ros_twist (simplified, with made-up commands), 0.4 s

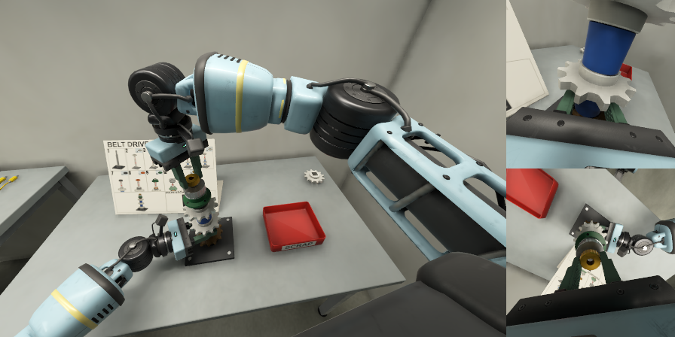R 526 33 1048, 1 0 -100, -62 78 -1, 35. L 527 21 823, 24 -96 -16, -97 -24 0, 44. Base. Head -17 40. Camera 189 -25 1336, 73 -23 -64, -29 -96 0

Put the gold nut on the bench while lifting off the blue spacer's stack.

right_twist: {linear: {x: 0.000, y: -0.001, z: 0.004}, angular: {x: 0.00, y: 0.00, z: 0.00}}
right_gripper: {position: 0.000}
left_twist: {linear: {x: 0.000, y: 0.000, z: 0.000}, angular: {x: 0.00, y: 0.00, z: 0.00}}
left_gripper: {position: 0.034}
cmd_vel: {linear: {x: 0.000, y: 0.000}, angular: {z: 0.000}}
head: {pan: 0.00, tilt: 0.00}
